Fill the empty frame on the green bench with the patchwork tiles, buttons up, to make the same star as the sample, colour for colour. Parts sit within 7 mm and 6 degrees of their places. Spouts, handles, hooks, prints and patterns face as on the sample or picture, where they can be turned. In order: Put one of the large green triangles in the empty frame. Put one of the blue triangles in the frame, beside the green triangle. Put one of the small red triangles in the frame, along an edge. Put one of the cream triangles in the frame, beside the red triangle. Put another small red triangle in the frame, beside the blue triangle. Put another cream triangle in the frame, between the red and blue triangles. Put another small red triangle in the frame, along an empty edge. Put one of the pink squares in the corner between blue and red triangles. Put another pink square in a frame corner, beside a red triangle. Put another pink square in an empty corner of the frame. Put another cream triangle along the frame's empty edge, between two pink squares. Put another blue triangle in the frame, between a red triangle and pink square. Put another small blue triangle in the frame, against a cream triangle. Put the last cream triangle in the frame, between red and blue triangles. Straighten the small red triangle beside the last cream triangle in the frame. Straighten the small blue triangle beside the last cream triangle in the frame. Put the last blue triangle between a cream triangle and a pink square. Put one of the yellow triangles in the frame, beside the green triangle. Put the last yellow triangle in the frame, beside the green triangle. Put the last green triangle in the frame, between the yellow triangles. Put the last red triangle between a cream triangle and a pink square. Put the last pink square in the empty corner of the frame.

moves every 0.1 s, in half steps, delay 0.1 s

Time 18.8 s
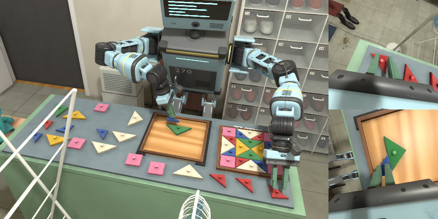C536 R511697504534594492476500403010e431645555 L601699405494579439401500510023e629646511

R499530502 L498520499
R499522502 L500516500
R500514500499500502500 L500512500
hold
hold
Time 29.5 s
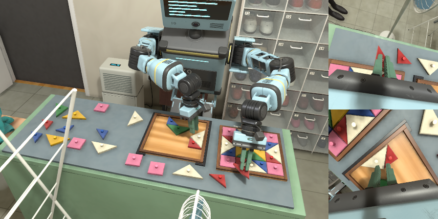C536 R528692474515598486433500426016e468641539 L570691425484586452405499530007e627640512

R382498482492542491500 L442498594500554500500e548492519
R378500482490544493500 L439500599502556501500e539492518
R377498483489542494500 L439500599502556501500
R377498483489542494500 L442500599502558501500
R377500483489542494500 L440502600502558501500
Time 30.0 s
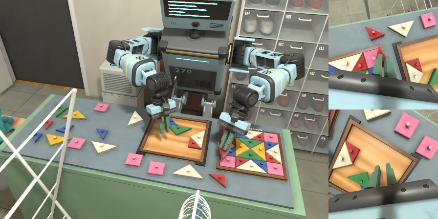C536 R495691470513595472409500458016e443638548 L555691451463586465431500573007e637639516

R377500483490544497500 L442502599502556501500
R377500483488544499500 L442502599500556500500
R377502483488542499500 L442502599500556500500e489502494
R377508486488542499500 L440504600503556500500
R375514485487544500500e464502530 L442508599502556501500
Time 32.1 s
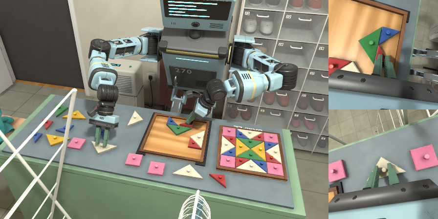C536 R436703462486587452405501530023e423645562 L527701499451587512523499597007e629647510

L500506500
hold
hold
R500500500500500500486 L500504500500500500509
hold
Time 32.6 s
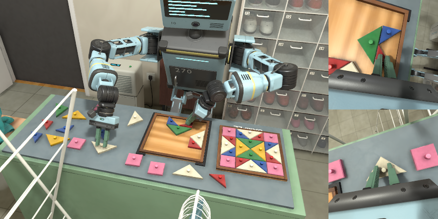C536 R436703462486587452405501530023e423645562 L527702499451587512522500597007e629647510

hold
hold
hold
hold
hold
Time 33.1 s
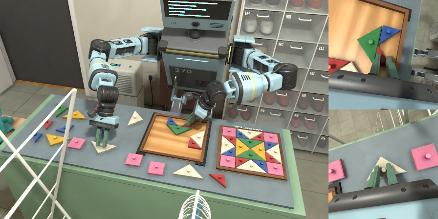C536 R436703462486587452405501530012e423645562 L527703499451587512523500597016e629647510

hold
R500498500500500500497
R500496500500500500497 L500496500
R500486500500500500497 L500488500
R500474500500500500497 L500476500
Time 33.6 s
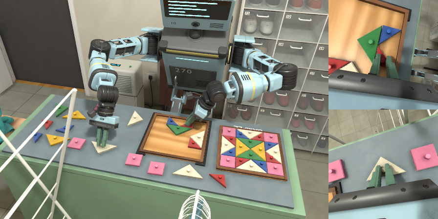C536 R436703462486587452405501530011e423645562 L527702499451587512523500597016e629647511

R504462501500500500497 L501466496500498500500
R511456506500500500497 L504462488500494500500
R532458517500500500497 L510464470500482500500
R558466530500500500497e503466510 L516472447500468500500
R582478541e507464508 L523482424500452500500
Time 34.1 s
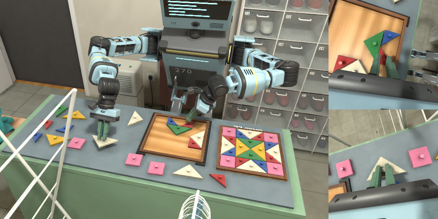C536 R441693465486587452405501530011e423639564 L528693494450587507513500599016e631643512

R601492550500498500500 L529492404500442500500
R611500555 L532498396500436500500e502478507
R614500555 L533500394500436500500
R613500557 L533500394498436499500
R614500558501498498500e536474480 L535502393498434499500
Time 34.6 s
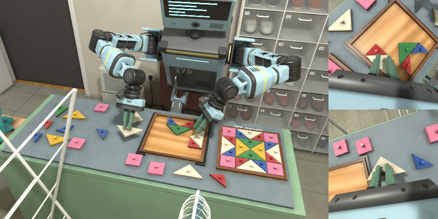C536 R468691479486586452404501529011e428632563 L537691468454587480459499591016e630638513

R613500557e544472476 L535502396500434500500
R613500557e552474472 L535504396500434500500
R614506558e560478468 L536510394498434499500
R614508558e568482464 L536516394500434497500
R608510553500498500500e571484467 L534522400498438499500
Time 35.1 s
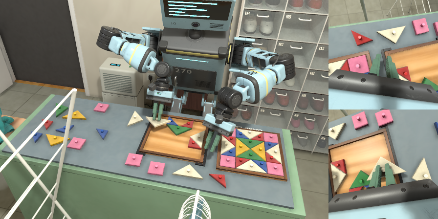C536 R499692494486587452404501528011e442625555 L546693440474587458414499551016e619637510

R601514550e572488469 L530528409498442499500
R579512541e561492476 L525528428498454499500
R552508527 L515518451498470499500
R529506515 L508514473498482499500
L502508491
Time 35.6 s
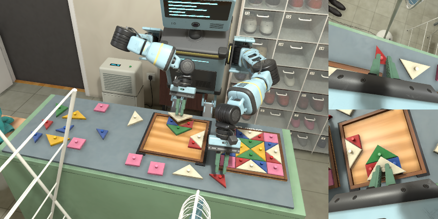C536 R520694505486586452404500528011e456623549 L553698420493587451401499512016e604643507

R502500501501498498500
hold
R500500500
R500508500 L500504500500500500507
R498520503502502501500 L499510502
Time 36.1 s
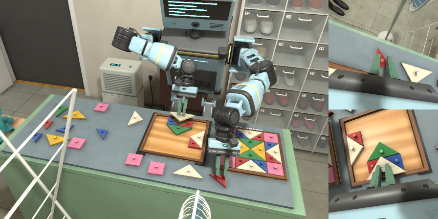C536 R520694505488587452404501527011e456624549 L553699420494586450401500510016e604643507

R496530502 L499516502
R497532500 L499518502
R500528500 L500516500
R500520500 L500512500
R500510500 L500506500
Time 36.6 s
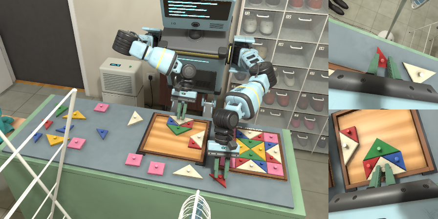C536 R520702505487587453404500528011e457628547 L553703420495586450401500510023e604645507

hold
hold
R500502500500500500510 L500500500502500501484
R500502500500500500504
hold
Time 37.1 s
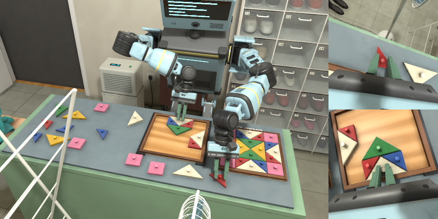C536 R520703505487587453404500528020e457628547 L553703420494587451401499510015e604645507

hold
hold
R500498500 L500500500500500500497
R500492500 L500496500
R500480500 L500482500
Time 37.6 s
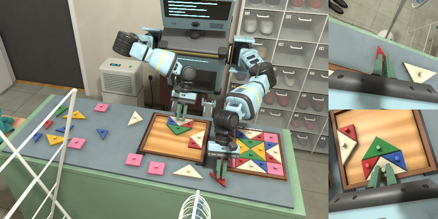C536 R520702505487587453404500528015e457628547 L553703420494587451401499510007e604645507

R498468499 L499466502
R492462501e491476515 L495456506
R480460507 L489458514501502498500
R455466513500502500500 L474464533
R428476518 L458474554500504500500
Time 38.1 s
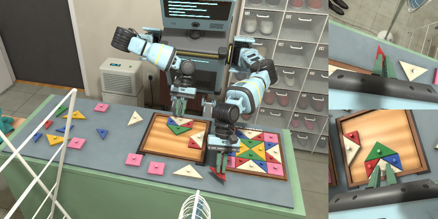C536 R517693506487587453404500528015e451622552 L551694422494587451401499511007e604639508

R406488524500502500500e414494550 L445484571498504499500
R392496528500504500500e405500561 L438494581500506500500
R387500532e398520567 L434500586500506500500
R386500533500504500500e395542571 L434502586500504500500e482468514
R386500531500504500500 L434500586500504500500
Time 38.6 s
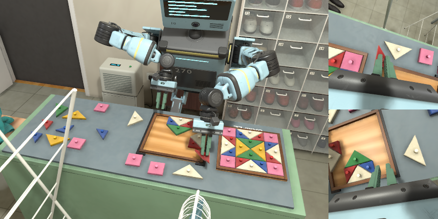C536 R490691514486587453405501530015e425626568 L535691443492586450401500515007e604630511

R383500531502504501500 L434500586503506500500
R384502532502504501500e416554599 L436502587503506500500
R386500531500504500500 L434500586500506500500
R383502531499506502500 L433500587500506500500
R386504531 L434500586500506500500
